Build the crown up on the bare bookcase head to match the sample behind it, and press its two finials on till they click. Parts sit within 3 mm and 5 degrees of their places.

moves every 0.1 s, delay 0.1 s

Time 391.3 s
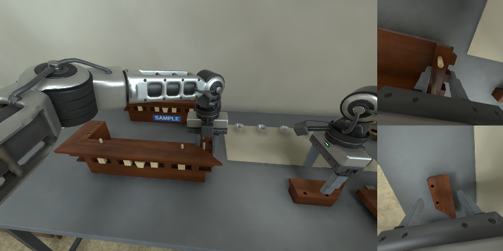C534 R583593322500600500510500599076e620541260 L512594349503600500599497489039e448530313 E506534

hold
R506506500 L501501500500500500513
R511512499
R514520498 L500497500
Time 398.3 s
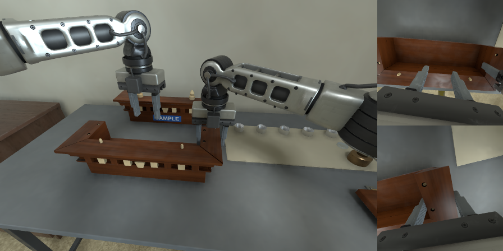C534 R514585347500600500599500489059e568536300 L468564353500600500597500475052e415515304 E506534

hold
R500501500500500500513
hold
hold
hold
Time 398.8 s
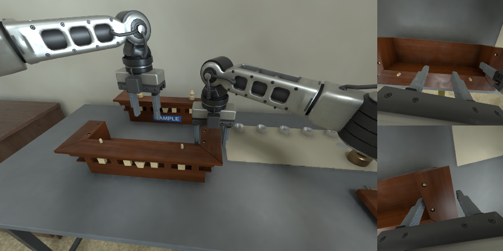C534 R514585347500600500599500489072e568536300 L468564353500600500597500475052e415515304 E506534

R500498499
R500494500
R501488500
R502482500500501500500
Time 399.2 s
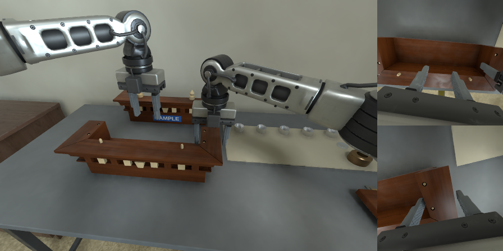C534 R514583347500600500599500489072e568535300 L468564353500600500597500475052e415515304 E506534

R508478499500502500500
R517476498500503500500
R528478497500505500500
R538482497500507500500
